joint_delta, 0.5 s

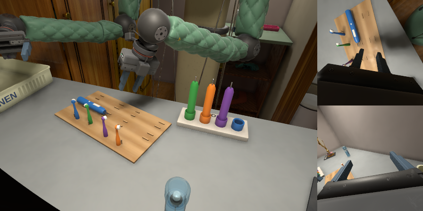R joints 13 3 6 90 78 -66 107, 838 -163 217, 55 83 -13, 83 -55 0, 110. L joints -1 7 -17 114 21 -93 81, 600 71 103, 19 -33 -92, -82 46 -33, 37. Torso joints 945. Camera 1000 456 419, -68 -45 -58, -57 82 3

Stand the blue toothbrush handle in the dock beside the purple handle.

R500500500501500500500500 L522421571414602512558500
